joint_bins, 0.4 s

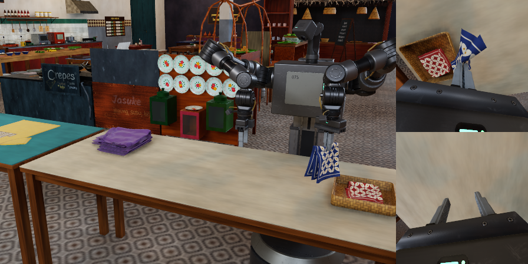R joints 119 28 -127 120 -58 11 87, 461 -221 152, 0 0 -100, -100 0 0, 59. L joints 120 16 -123 96 -63 26 -40, 547 155 210, 0 0 -100, -47 -88 0, 2. Torso joints 715. Base. Camera 2003 256 689, -87 -40 -29, -42 91 0

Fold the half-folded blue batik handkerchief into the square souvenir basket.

128 128 128 128 128 128 128 136 135 141 115 133 135 129 69 3 128 128 128 128
